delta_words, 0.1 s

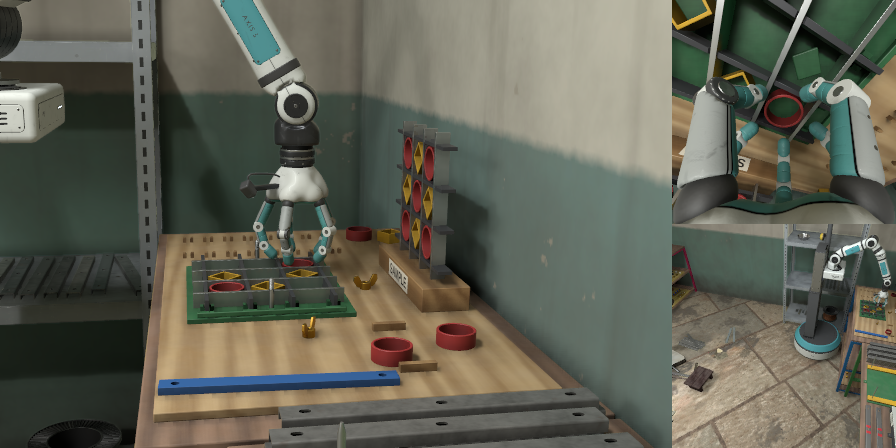R -62 351 1400, 1 100 0, 29 0 96, 70, tips 0 -43 146, 40 -13 146, 25 35 146, -25 34 146, -41 -13 146. Base. Camera 414, 0 21 98, 100 -1 0

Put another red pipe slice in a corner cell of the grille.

R right 6 up 16 away 17 cw 1 open 15t500492500i508497500m504506500r495507500l492497500 B500500500
